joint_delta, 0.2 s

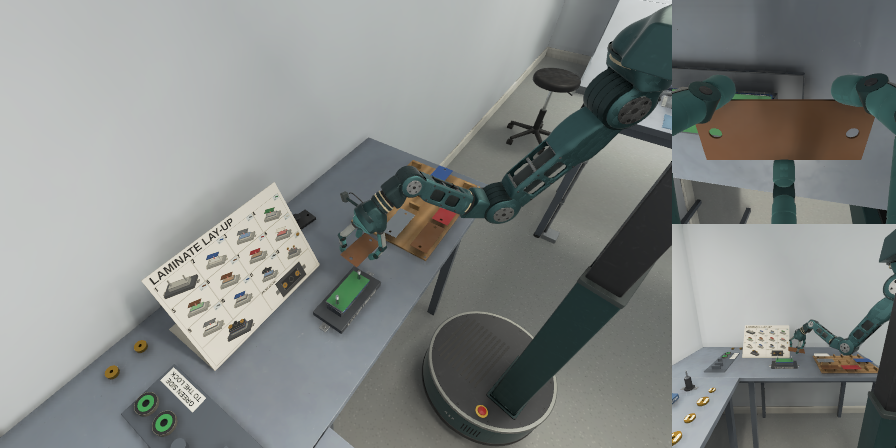R joints -51 24 92 15 -64 157, 404 441 121, 16 21 -96, -30 -92 -25, 77, tips 0 -46 152, 39 23 153, -42 24 153. Torso joints 811. Base. Camera -84 947 934, 52 -46 -72, -66 -75 -1

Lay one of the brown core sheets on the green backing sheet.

R450586369458484557485t500501500i497498500m505497500 B500500500
